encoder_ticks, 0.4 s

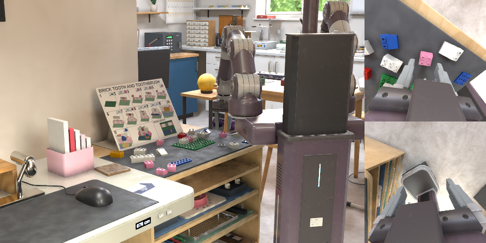R joints 10 -2 34 122 0 25 9, 313 -233 856, -1 0 -100, -33 -95 0, 94. L joints -3 36 26 85 -1 33 -26, 489 164 780, 1 1 -100, -51 -86 -1, 48. Torso joints 613. Base. Camera -1666 718 1319, 96 -16 -23, -16 -99 0
2160,2030,2434,3442,2046,2337,2154,94,2008,2452,2342,3016,2037,2426,1749,48,613,0,0,2048

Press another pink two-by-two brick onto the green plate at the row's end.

2161,2030,2434,3441,2047,2337,2153,94,2009,2455,2344,3015,2044,2420,1741,48,613,0,0,2048
